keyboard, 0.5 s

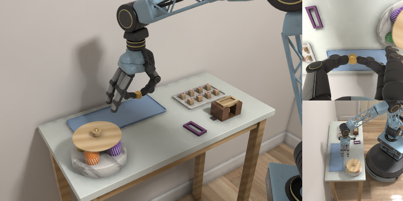R -49 544 930, 0 100 0, -88 0 -48, 19, tips 0 -22 157, 30 101 174, 0 20 159, -30 95 176. Camera 676, 0 52 86, 100 1 0

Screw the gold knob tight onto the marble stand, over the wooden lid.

> a67 r30 s96 q2 x15
